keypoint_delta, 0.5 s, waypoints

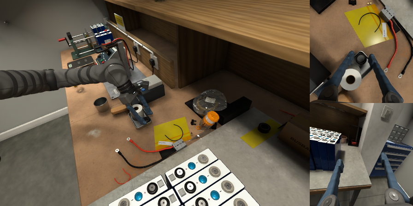R -28 351 -463, 96 14 25, 28 -39 -87, 124. L -113 522 488, 34 93 -16, -40 -1 -92, 49. Camera 1359, -9 67 74, 99 13 0

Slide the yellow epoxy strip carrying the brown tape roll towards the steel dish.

L518417487502499504498499496
